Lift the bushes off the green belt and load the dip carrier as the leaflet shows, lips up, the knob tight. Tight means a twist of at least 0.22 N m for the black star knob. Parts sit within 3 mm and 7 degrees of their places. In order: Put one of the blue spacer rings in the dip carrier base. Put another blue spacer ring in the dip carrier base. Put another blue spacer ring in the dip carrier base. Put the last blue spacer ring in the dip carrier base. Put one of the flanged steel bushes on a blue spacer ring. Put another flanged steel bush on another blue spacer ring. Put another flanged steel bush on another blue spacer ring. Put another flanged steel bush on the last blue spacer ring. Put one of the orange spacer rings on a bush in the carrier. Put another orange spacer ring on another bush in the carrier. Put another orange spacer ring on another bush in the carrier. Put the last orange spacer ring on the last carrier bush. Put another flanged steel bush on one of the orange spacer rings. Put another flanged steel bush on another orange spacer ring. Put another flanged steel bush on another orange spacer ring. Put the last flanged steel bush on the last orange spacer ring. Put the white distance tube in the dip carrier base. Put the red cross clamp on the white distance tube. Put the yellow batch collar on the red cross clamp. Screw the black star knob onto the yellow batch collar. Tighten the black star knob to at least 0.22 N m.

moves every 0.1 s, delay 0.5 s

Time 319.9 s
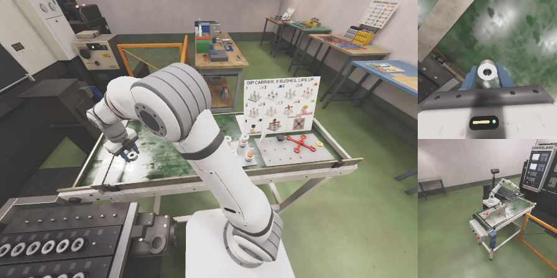C548 R419633342499600500550500586040e491531297 E494548

R556489503500510499500
R556489503500510499500
R557489503500510500500
R557489503500511499500
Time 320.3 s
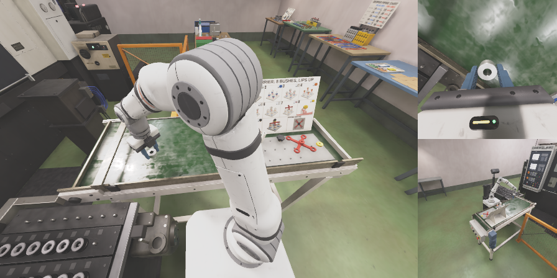C548 R442629343499600500562500578040e507524291 E494548

R557490503500511499500
R556490503500510499500
R556489503500510499500
R557489503500510499500
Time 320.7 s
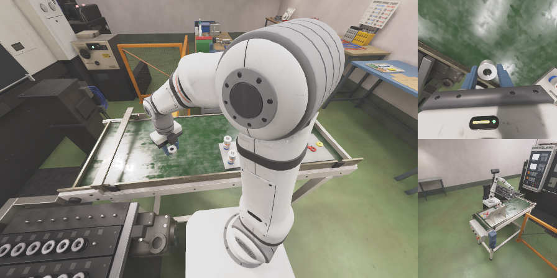C548 R462625344499600500572500570040e517520285 E494548

R557489503500510499500
R557489504500510499500
R557489503500511499500
R557490504500511499500
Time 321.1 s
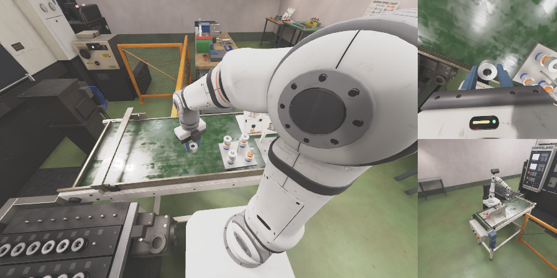C548 R487621345499600500582500557040e530518274 E494548

R557491504500510499500
R556494504499510499500
R555502504500510499500
R552511504500510499500
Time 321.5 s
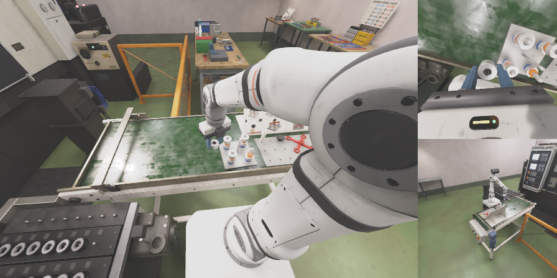C548 R510617346500600500589500545040e534518265 E494548

R541517503500507499500
R527519502500505499500
R513513501
hold
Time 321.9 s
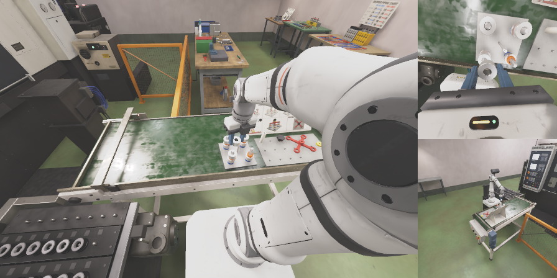C548 R533614348499600500595501531040e533518263 E494548

hold
hold
hold
hold
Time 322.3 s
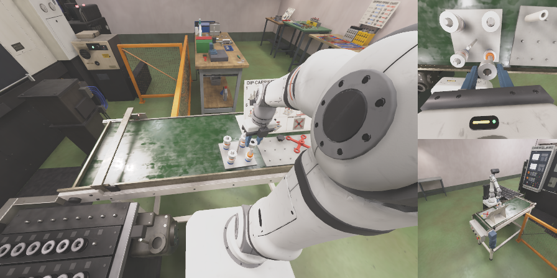C548 R547621348500600500598500522040e533518268 E494548

R500499501
hold
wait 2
R500505499
R501512499
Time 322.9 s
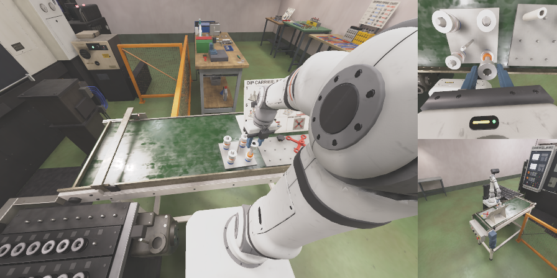C548 R548622348500600500598500522040e533518269 E494548

R501518500
R500520500
R500522500
R500522499500500500514
